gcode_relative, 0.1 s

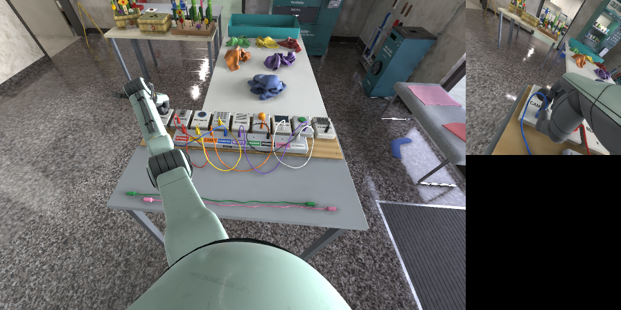R 793 442 74, 1 15 -99, 100 -7 0, 0, tips 22 43 129, 25 65 131, 8 53 89, -13 49 79. Base. Camera 106 8 678, 63 7 -77, 11 -99 0

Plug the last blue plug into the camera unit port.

M100 (index) 0.4 -1.1 -0.5
